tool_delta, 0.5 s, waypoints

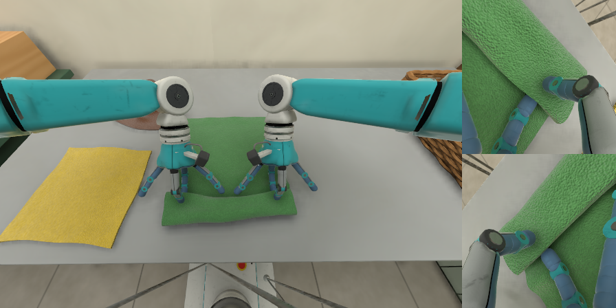R 103 365 152, 3 79 -61, -3 61 79, 13, tips 0 -14 123, 89 0 115, 0 12 122, -90 0 114. L -112 365 145, 2 79 -61, 4 -61 -79, 13, tips 0 14 123, 90 0 113, 0 -12 122, -90 0 114. Base. Head 0 54. Camera 394, 0 81 58, 100 0 0

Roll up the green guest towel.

R501505493477500500515t500493501i504500496m500509502r494500495 L500496493523500500516t500507500i506500496m500491501r494500494 B500500500
